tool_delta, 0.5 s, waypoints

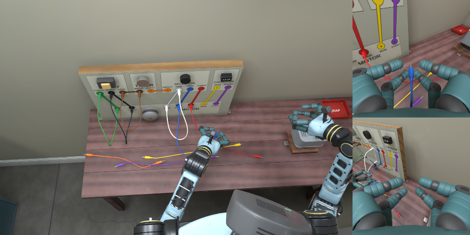R 432 856 467, -49 43 76, 84 0 55, 25, tips 19 -21 109, 19 21 110, -19 17 131, -19 -16 131. L 170 1032 463, 45 45 78, 87 0 -50, 25, tips 19 20 109, 19 -21 109, -19 -11 132, -19 11 133. Base. Camera 1996, 0 89 46, 100 0 0

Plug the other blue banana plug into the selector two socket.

R500500501500500500501t500500500i500500500m500500500r500500501 L591422489541498479499t500499499i500500500m500514493r500486494
